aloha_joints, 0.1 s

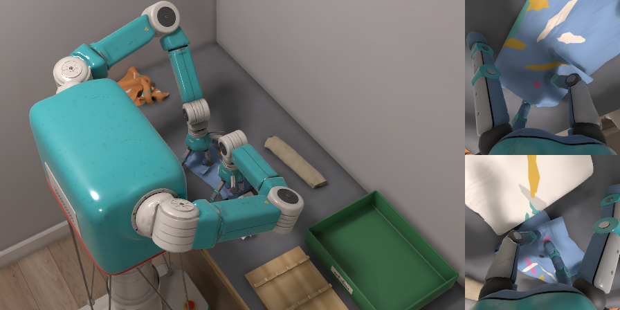R joints 66 20 -78 94 -114 82 163, 371 -13 14, 0 2 -100, -24 97 2, 12, tips 0 -13 123, 96 0 108, 0 12 123, -96 0 109. L joints 97 36 -124 114 -103 39 17, 353 144 13, 1 -4 -100, 14 -99 4, 24, tips 0 18 123, 93 0 111, 0 -19 122, -96 0 109. Torso joints 434. Base. Camera -270 -937 1484, 37 53 -76, 83 -55 2
[1.692, 0.620, -2.159, 1.982, -1.793, 0.688, 0.301, 0.19, 0.000, 0.018, 0.123, 0.093, 0.000, 0.111, 0.000, -0.019, 0.122, -0.096, 0.000, 0.109, 1.144, 0.344, -1.369, 1.635, -1.997, 1.437, 2.840, 0.10, 0.000, -0.013, 0.123, 0.096, 0.000, 0.108, 0.000, 0.012, 0.123, -0.096, 0.000, 0.109, 0.434, 0.000, 0.000, 0.000]

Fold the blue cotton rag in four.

[1.681, 0.604, -2.153, 1.963, -1.790, 0.682, 0.298, 0.16, 0.000, 0.013, 0.123, 0.096, 0.000, 0.108, 0.000, -0.020, 0.123, -0.096, 0.000, 0.109, 1.140, 0.347, -1.371, 1.631, -1.997, 1.435, 2.835, 0.15, 0.000, -0.020, 0.126, 0.095, 0.000, 0.109, 0.000, 0.012, 0.122, -0.097, 0.000, 0.109, 0.433, 0.000, 0.000, 0.000]
